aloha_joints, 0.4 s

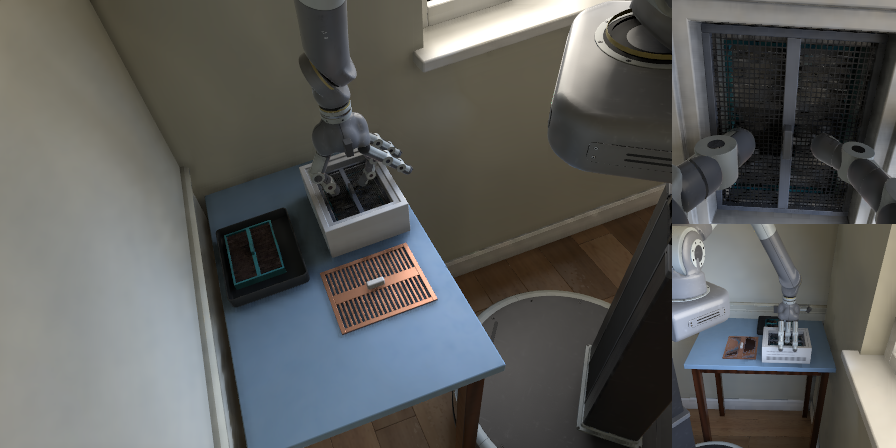R joints -27 63 -32 110 62 35 73, 543 -1 92, 1 1 -100, -76 -65 -2, 42, tips 0 -34 176, 30 125 157, 0 31 178, -30 124 157. Torso joints 949. Base. Camera 151 670 806, 38 -57 -73, -90 -39 -17
[-0.472, 1.093, -0.553, 1.913, 1.084, 0.611, 1.282, 0.28, 0.000, -0.034, 0.176, 0.030, 0.125, 0.157, 0.000, 0.031, 0.178, -0.030, 0.124, 0.157, 0.949, 0.000, 0.000, 0.000]

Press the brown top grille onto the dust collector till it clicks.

[-0.519, 1.018, -0.600, 1.963, 1.017, 0.648, 1.321, 0.28, 0.000, -0.035, 0.176, 0.030, 0.126, 0.157, 0.000, 0.032, 0.179, -0.030, 0.125, 0.157, 0.949, 0.000, 0.000, 0.000]
